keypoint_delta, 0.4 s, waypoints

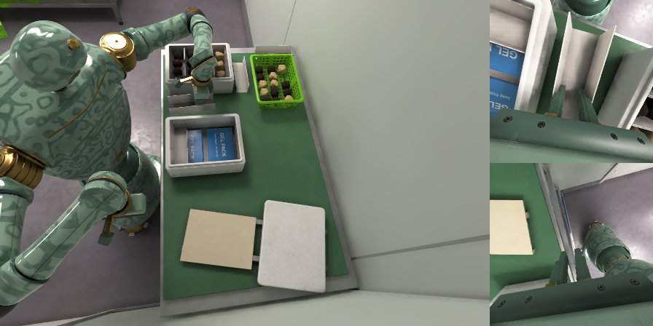R -247 763 169, 1 100 0, -99 1 -13, 14. L -110 842 625, -17 98 -5, -21 1 98, 23. Base. Camera 921, 8 91 41, 100 -9 0

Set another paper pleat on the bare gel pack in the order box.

L535416466486500475531501488 B500500500
